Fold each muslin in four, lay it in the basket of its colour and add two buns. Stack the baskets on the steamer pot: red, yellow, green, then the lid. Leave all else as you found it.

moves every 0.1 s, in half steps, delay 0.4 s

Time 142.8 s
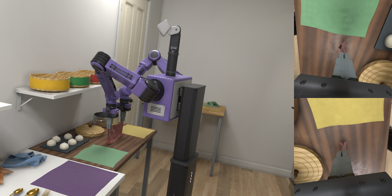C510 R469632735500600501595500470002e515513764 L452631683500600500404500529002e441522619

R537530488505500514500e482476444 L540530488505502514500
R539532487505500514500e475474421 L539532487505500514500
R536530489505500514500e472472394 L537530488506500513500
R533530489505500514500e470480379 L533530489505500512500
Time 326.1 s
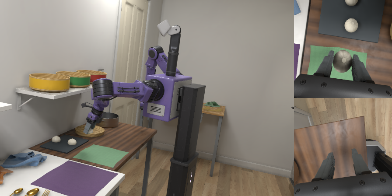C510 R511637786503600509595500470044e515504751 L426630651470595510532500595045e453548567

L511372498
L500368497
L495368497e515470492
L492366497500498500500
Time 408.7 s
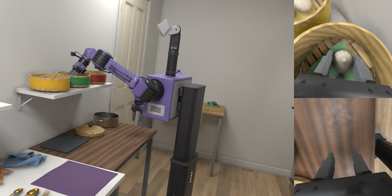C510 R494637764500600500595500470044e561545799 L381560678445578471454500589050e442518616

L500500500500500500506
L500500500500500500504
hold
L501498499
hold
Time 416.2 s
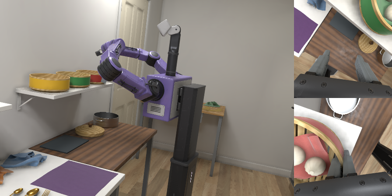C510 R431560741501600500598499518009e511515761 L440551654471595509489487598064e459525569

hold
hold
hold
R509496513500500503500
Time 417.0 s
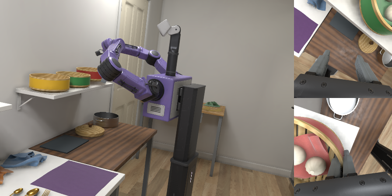C510 R431554741501600500598499518009e511513759 L440551654471595509489487598064e459525569

R541492573e547504552
R541494573e545508551
R541494573e543510545
R540496574500500503500
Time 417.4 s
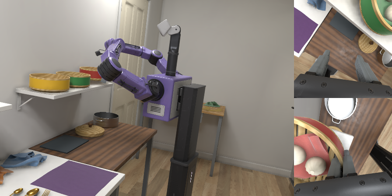C510 R435554750500600500598500518009e516512765 L440551654471595510489487598064e459525569

R540496577
R538498579
R538498581
R538500581
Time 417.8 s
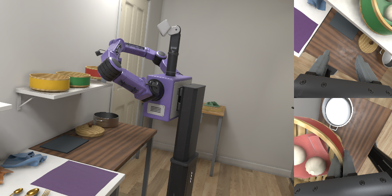C510 R443553763499600499598501519009e524513774 L440551654471595510489487598064e459525569

R538500581
R537500580e528518528
R535500581e528520526
R535506581e526522525
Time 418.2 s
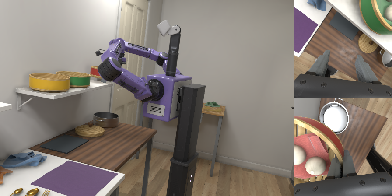C510 R449553777498600499598502518009e532515780 L441551654471595510489487598064e459525569

R534514580e524522524
R529538565
R519562548
R510584526
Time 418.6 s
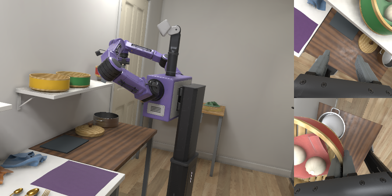C510 R456554791498600499598502519009e537518785 L441551654471595510489487598064e459525569

R501592510
R497598500
R495598497e503542519
R495598497e502544517
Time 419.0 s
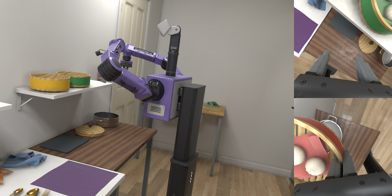C510 R460561802498600499598502518009e542522789 L441551654471595510489487598064e459525569

R495598497
R495598497
R495598497
R495592497
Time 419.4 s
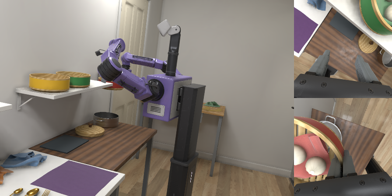C510 R459581803499600500598501518009e543531793 L440551654471595510489487598064e459525569

R493584498
R492576497e487530504
R492572497e484534503
R492570497
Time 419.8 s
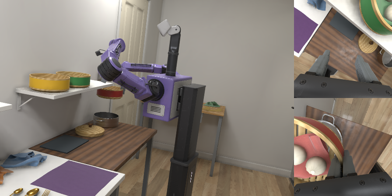C510 R459596803499600500598502518009e543536794 L441551654471595509489487598064e459525569

R493570498
R492570500
R492568497
R492558497
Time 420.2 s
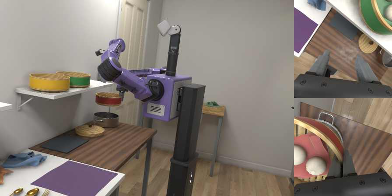C510 R457610802499600500598501519009e541541795 L440551654471595509489487598064e459525569

R493542498
R497524500
L501500499
hold
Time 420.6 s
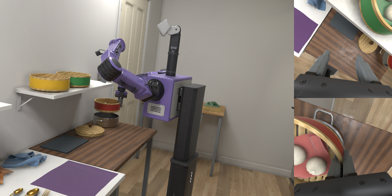C510 R456623802499600500598502518009e538546795 L441551654471595509489487598064e459525569

hold
hold
hold
hold
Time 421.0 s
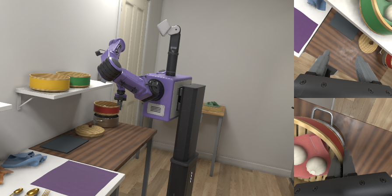C510 R455628802498600500598502518009e536548794 L440551654471595509489487598064e459525569

R500502500
R500508500
R501516499
R501520499
R501520499
R500518497
R500516497
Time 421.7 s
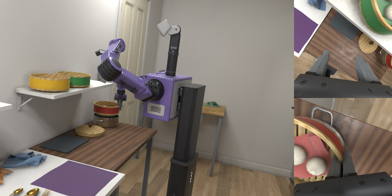C510 R455628802498600500598502518009e536548794 L441551654471595509489487598064e459525569

R501512499e496510501
R500508500e496510501
R500504500e499510501
hold
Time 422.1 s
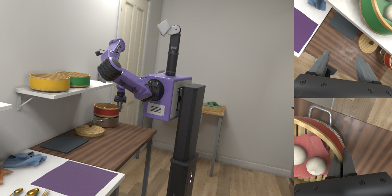C510 R455632802498600500598502519009e535550794 L440551654471595509489487598064e459525569

hold
hold
hold
hold
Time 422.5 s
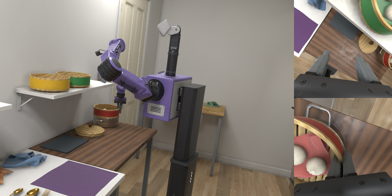C510 R455634802499600500598502519009e535551794 L441551654471595509489487598064e459526569

R500500500
R501502499
hold
R501502499
R500500500
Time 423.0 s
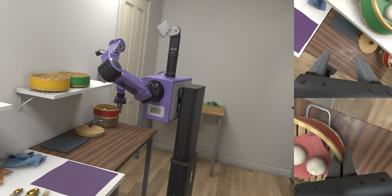C510 R455634802499600500598502519009e535551794 L441551654471595509489487598064e459526569

R500498500500500500500
hold
hold
R500502500
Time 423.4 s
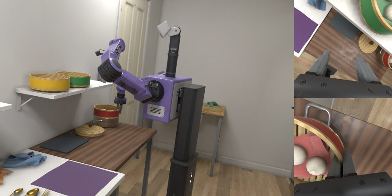C510 R456635802498600500598502519009e535552794 L440551654471595509489487598064e459526569

R500504500
hold
hold
hold
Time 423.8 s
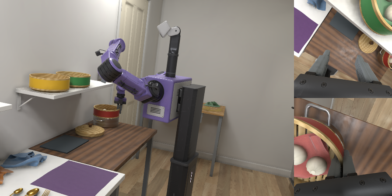C510 R456635802499600500598501519009e535552794 L440551654471595509489487598064e459526569

R500502500500500500519
R500500500
hold
hold
hold
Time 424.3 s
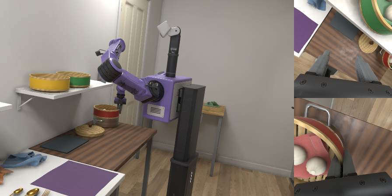C510 R456635802499600500598501519009e535552794 L441551654471595510489487598064e459526569

hold
R500486500e500486500 Le499492499
R500472500
R500448500
R501436499500500500503
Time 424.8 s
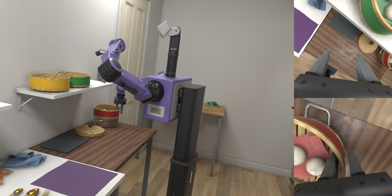C510 R456635802499600500598501519028e535552794 L441551654471595510489487598064e459526569

R501424499
R502420496
R502408493499506499500
R503392489499512499500e516462499
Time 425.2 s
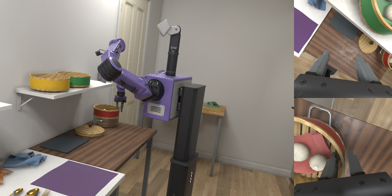C510 R456630802499600500598501518028e535549794 L441551654471595509489487598064e459525569

R505378482500516497500
R507372478500518497500
R507370475500518497500
R506370473500520497500
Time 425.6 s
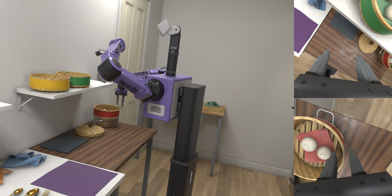C510 R456615801499600500599502517031e538542794 L441551654471595509489487598064e459525569

R504368472500520497500e502446482
R500370467500520497500e497444476
R492374459500526500500e486440470
R483378448500530500503e477434459
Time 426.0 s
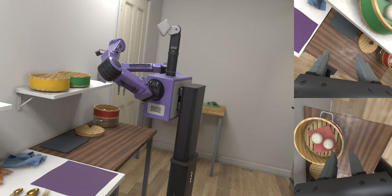C510 R457593797499600500600501506031e541534793 L441551654471595509489487598064e459525569

R476382441500536500500e470434452
R471386435500536500500e463436444
R466392429500536500500e457440437
R463402426500536500500
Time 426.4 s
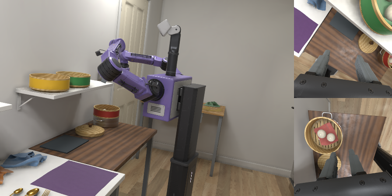C510 R456567790500600500599500489033e540521788 L441551654471595509489487598064e459525569

R458426420496538501500
R452450417493540504500
R447478414490540507500
R444492411490540509500
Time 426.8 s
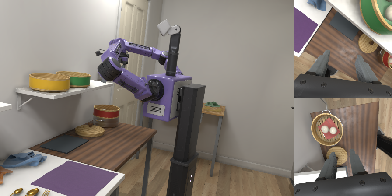C510 R451550780500600500596500471034e535512780 L441551654471595509489487598064e459525569

R443500409490540509500e464494460
R441502408490540509500e460496458
R440502406490540509500e460500455
R440502409490538509500e462500451
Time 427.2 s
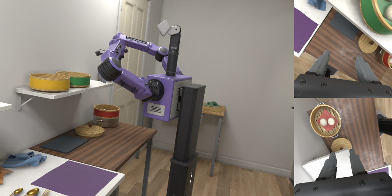C510 R443542765497600496586500449034e527505769 L441551654471595509489487598064e459525569

R449500422491532508500e467500457
R461500441493524507500
R478500466496514504500
hold
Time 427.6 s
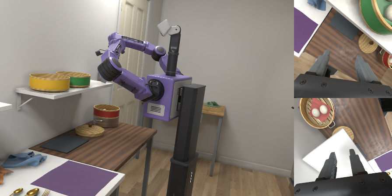C510 R433542749491599492571501429034e521505761 L441551654471595509489487598064e459525569

hold
hold
R501500501500500500500
hold
